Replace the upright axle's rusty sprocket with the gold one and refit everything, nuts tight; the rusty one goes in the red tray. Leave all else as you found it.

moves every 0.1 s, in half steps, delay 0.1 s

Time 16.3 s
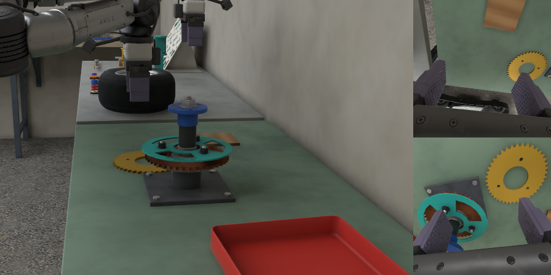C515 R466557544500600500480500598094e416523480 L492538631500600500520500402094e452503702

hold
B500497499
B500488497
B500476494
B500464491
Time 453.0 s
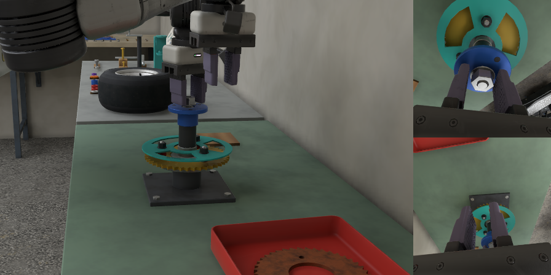C515 R509537477500600500405500470023e452511422 L494556525500600500437500423036e477506605

L500500500500390500500
L500500500500390500500e500494500
L500500500500390500500
L500500500500390498500
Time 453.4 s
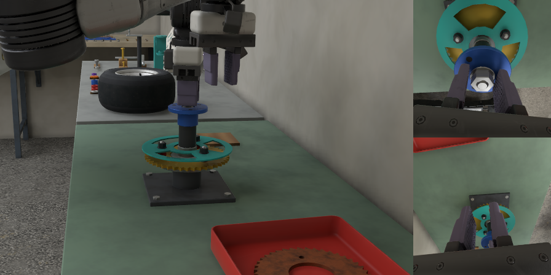C515 R509537477500600500405500470023e452510422 L494556525500600500516500401036e477505604

L500500500500398498479e500496500
L500500500498438500500
L500500500498478500500
hold
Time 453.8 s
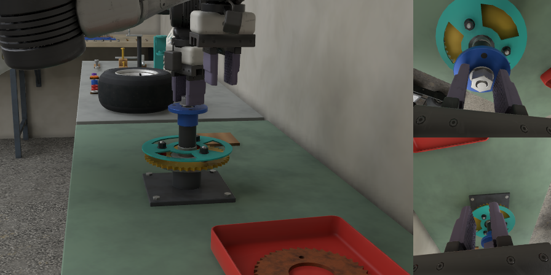C515 R509537477500600500405500470023e452510422 L494556525500600499560499420035e477504605

hold
hold
hold
hold
L500500500500548500500
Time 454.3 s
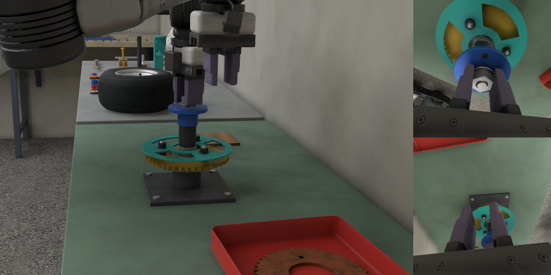C515 R509537477500600500405500470023e452510422 L494556525500600499560499420025e477504605

L500500500502594500500
L500500500502608500500
L500500500500610500500e500496498
L500500500500610500500
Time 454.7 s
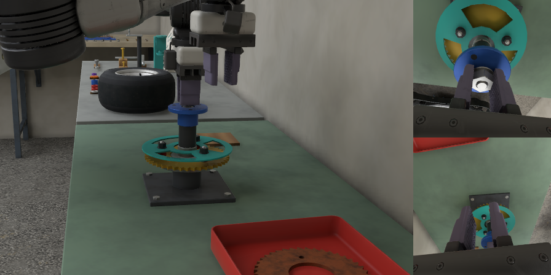C515 R509537477500600500405500470023e452510422 L494556525500600499499499400025e477505605

L500500500502610500500
L500500500502610500500
L500500502500610500500e500498500
L500500502500610500500
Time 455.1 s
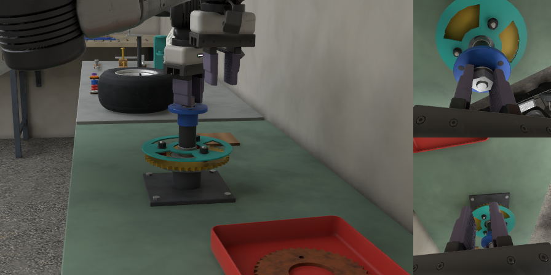C515 R509537477500600500405500470023e452510422 L494556525499600499425499434025e477506605

L500500502502610500500
L500500502500610500500
L500500502500610500500e502498500
L500500502500610498500
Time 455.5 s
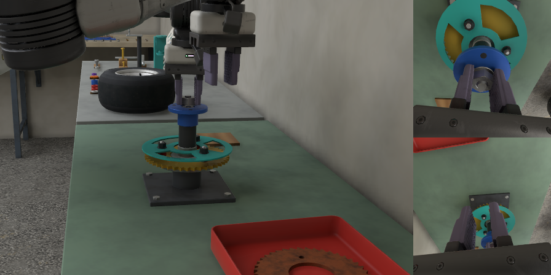C515 R509537477500600500405500470023e452510422 L494556525499600500401499512025e477506605

L500500502500610500500
L502500502500610500500e502500500
L502500502500610498500
L502500502500610498500
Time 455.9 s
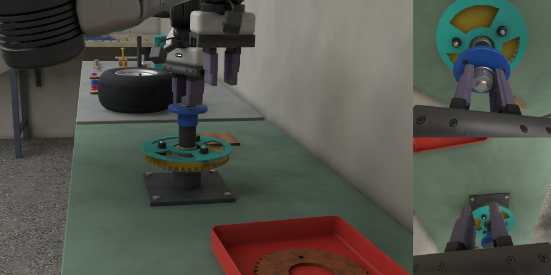C515 R509537477500600500405500470023e452510422 L494556525500600500442500582025e477506604

L502500502500610500500e502498500
L502500502500610500500
L502500500500602500511
L502500500500562500500
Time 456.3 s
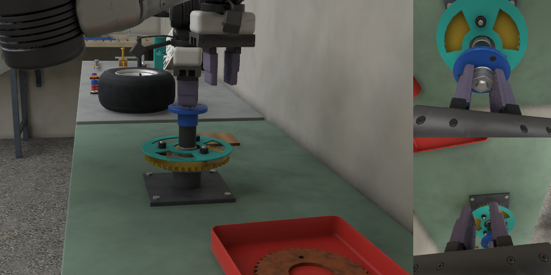C515 R509537477500600500405500470023e452510422 L494556525500600500522500598025e477506604

L502500500500522500500
hold
hold
hold
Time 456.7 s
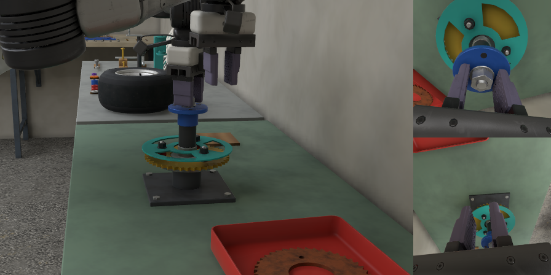C515 R509537477500600500405500470023e452510422 L494556525500600500540500592036e477507604

L500500500500492500500
L500498500500452500500e500494504
L500500500500412500500
L500500500500394500500
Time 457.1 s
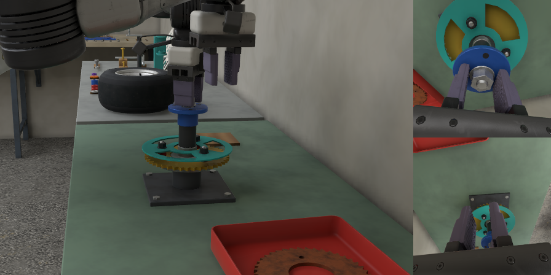C515 R509537477500600500405500470023e452510422 L494556525500600500516500599036e477506604

L498500500500390500500e502498500
L500500500500390498500
L500500500500390498500
L500500500500390500500e502498500
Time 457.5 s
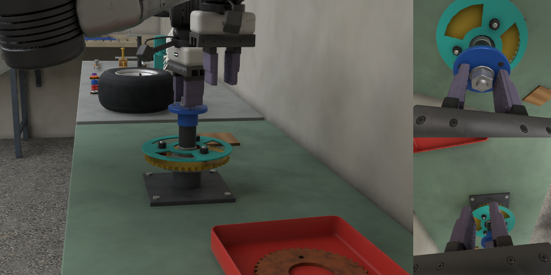C515 R509537477500600500405500470023e452510422 L494556525500600500437500578036e477506605

L500500500500390500500
L500500500500390500500
L500500500500390500500e500498502
L500500500500390500500
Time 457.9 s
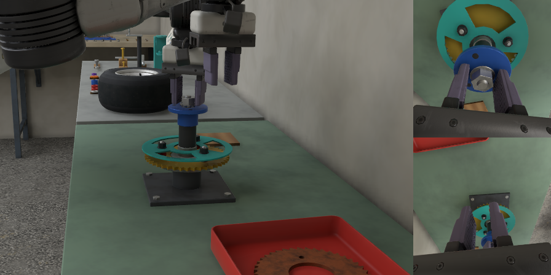C515 R509537477500600500405500470023e452510422 L494556525500600500400500505036e477506604

L500500500498390500500e502496502
L500500500498390500500
L500498500500390500500
L500500500500390500500e502498500
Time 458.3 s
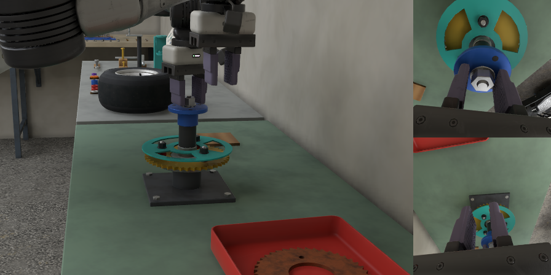C515 R509537477500600500405500470023e452510422 L494556525500600500429500429036e477506605

L500500500500392500500
Re500502500 L500500500500390500500e500496500
L500502500500390500500
L500500500500390500500
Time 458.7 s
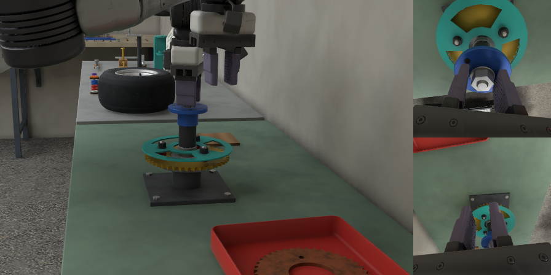C515 R509537477500600500405500470023e452510422 L494556525500600500505500400036e477505605

L500500500500398500479e498496502
L500500500500436500500
hold
hold
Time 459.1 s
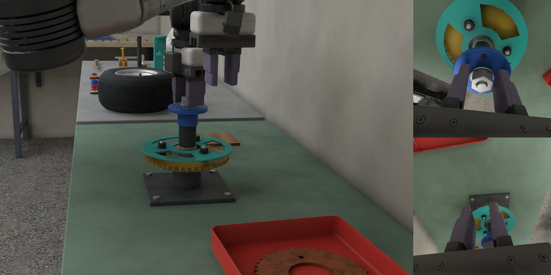C515 R509537477500600500405500470023e452511422 L494556525500600500560500420036e477505605

hold
hold
hold
hold
L500500500500546500500
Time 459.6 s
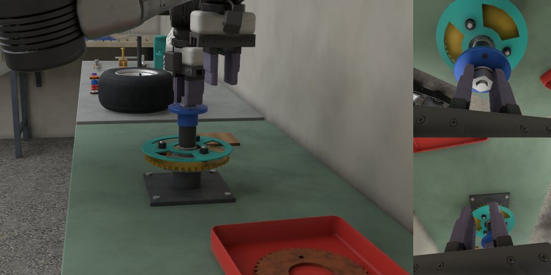C515 R509537477500600500405500470023e452511422 L494556525500600500560500420025e477505605

L500500500500592500500
L500500500500608500500e500498500
L500500500500610500500
L500500500500610500500
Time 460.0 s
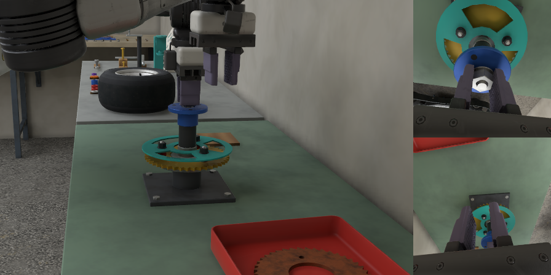C515 R509537477500600500405500470023e452510422 L494556525500600500499500400025e477505605

L500500500500610500500
L500500500500610500500e498498502
L500500502500610500500
L500500502500610500500
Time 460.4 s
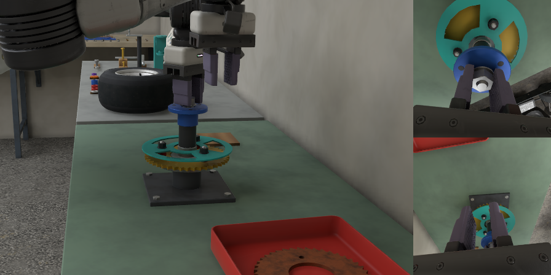C515 R509537477500600500405500470023e452510422 L494556525500600500425500434025e477506605

L500500502500610500500
L500500502500610500500e502498498
L500500502502608500500
L500500502502610500500
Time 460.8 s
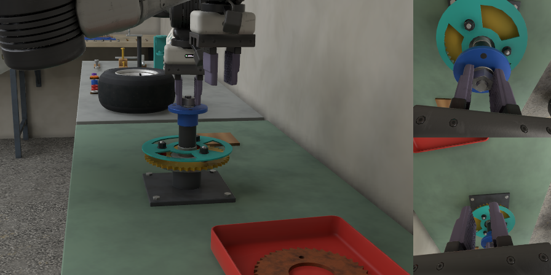C515 R509537477500600500405500470023e452510422 L494556525500600500401500511025e477506605

L500500502500610500500
L500500502502610500500e500498500
L502500502502610500500
L502500502500610500500e502496500
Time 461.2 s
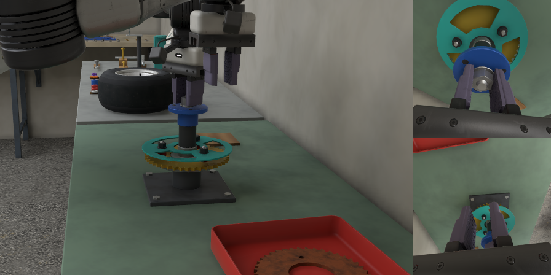C515 R509537477500600500405500470023e452510422 L494556525500600500442500582025e477507605

L502500502502610500500
L502500502502610500500
L502500502500602500511
L502500500500564500500e502494500
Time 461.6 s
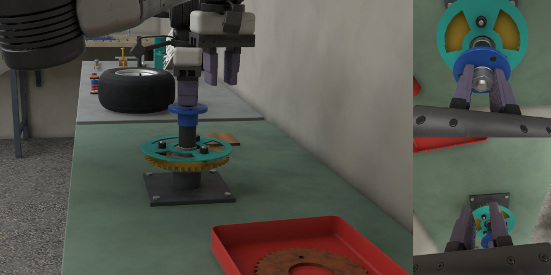C515 R509537477500600500405500470023e452510422 L494556525500600500521500598025e477507605

hold
hold
L500500500500500500500
hold
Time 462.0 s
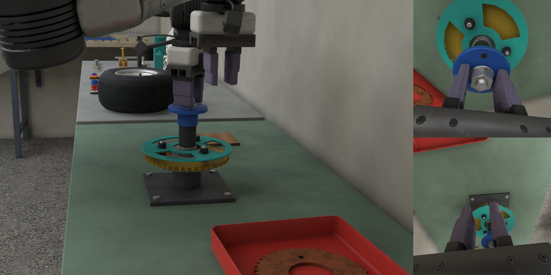C515 R509537477500600500405500470023e452510422 L494556525500600500539500592036e477506605

L500500500500492500500
L500500500500454500500
L500500500500412500500
L500500500500394500500
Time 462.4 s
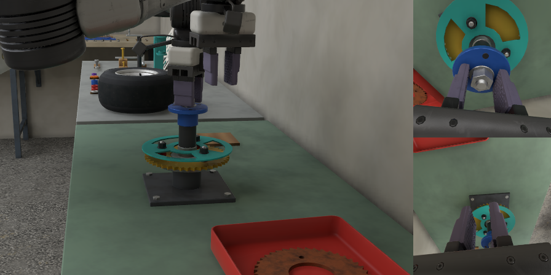C515 R509537477500600500405500470023e452510422 L494556525500600500516500599036e477506605

L500500500500390500500e502496498
L500500500502388500500
L500500500502390500500
L500500500500392500500e502500500
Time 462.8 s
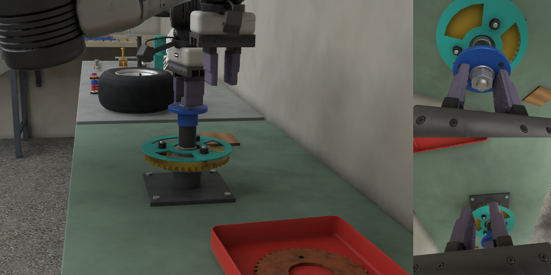C515 R509537477500600500405500470023e452510422 L494556525500600501437499578036e477506604

L500500500500392500500
L500500500500390500500
L500500498500390500500e502498500
L500500500500390500500
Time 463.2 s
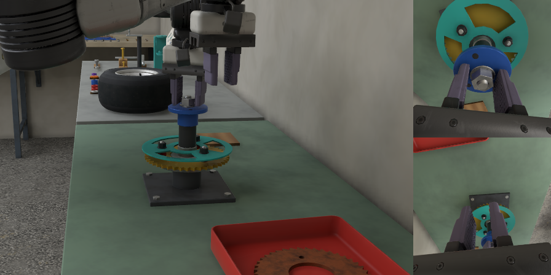C515 R509537477500600500405500470023e452510422 L494556525499600500400499506036e477506604

L500500500500390500500
L500500500500390500500e500498504
L500500500500390500500
L500500500500390500500e500496504
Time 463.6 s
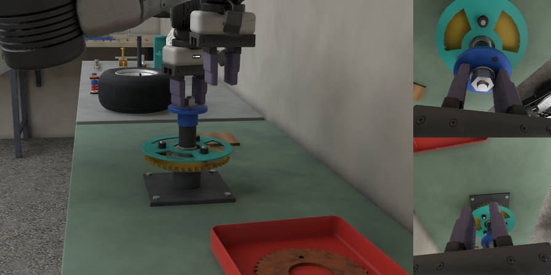C515 R509537477500600500405500470023e452510422 L494556525499600500429500430036e477506605

L500500500500390500500
L500500500500390500500
Re500502500 L500500500500390500500e500496500
L500500500500390500500
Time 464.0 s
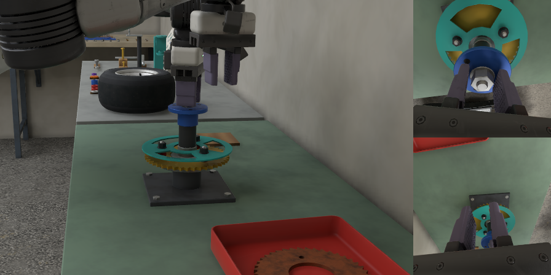C515 R509537477500600500405500470023e452510422 L494557525499600500505500400036e477506605

L500500500500398500479
L500500500500438500500
L500500500500478500500
hold
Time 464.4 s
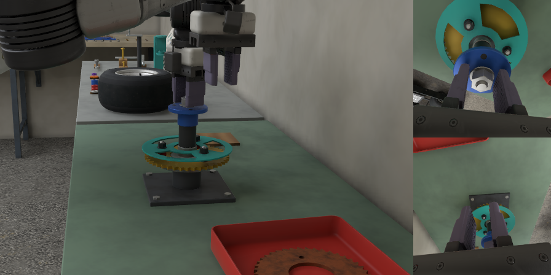C515 R509537477500600500405500470023e452510422 L494556525500600500560500420035e477506605

hold
hold
hold
hold
L500500500500546500500e500496498
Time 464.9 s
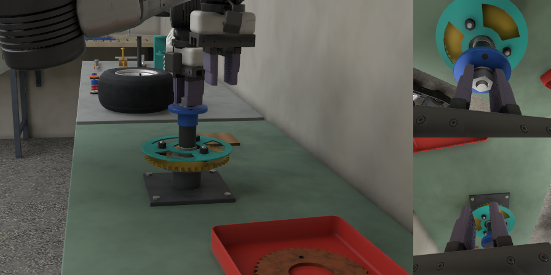C515 R509537477500600500405500470023e452510422 L494556525500600500560500420025e477506605

L500500500500592500500
L500500500500608500500
L500500500500610500500e502500500
L500500500500610500500
